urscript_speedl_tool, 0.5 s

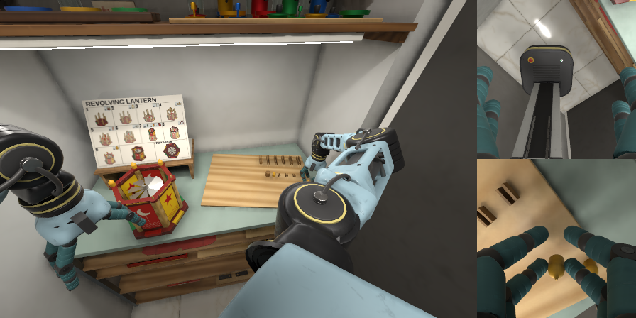R 344 599 578, 0 100 0, 77 0 -64, 13, tips 19 -15 131, 19 14 131, -19 15 132, -19 -16 132. L -264 345 157, 0 100 0, 50 0 86, 112, tips 19 66 131, 19 -66 131, -19 -66 131, -19 66 131. Base. Head -60 39. Camera 1459, 0 63 77, 100 0 0

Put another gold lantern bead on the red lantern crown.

speedl(in_tool([-0.004, -0.002, -0.002, 0.00, 0.00, 0.00]), a=5) # right
rq_move(225) # right
set_thumb([0.000, 0.000, 0.000]) # right
set_index([0.000, 0.000, 0.000]) # right
set_middle([0.000, -0.002, 0.000]) # right
set_ring([0.000, 0.002, -0.001]) # right
speedl(in_tool([0.000, 0.000, 0.000, 0.00, 0.00, 0.00]), a=5) # left
rq_move(0) # left
set_thumb([0.000, 0.000, 0.000]) # left
set_index([0.000, 0.000, 0.000]) # left
set_middle([0.000, 0.000, 0.000]) # left
set_ring([0.000, 0.000, 0.000]) # left
set_base([0.000, 0.000, 0.000])
set_head([0.00, 0.00])
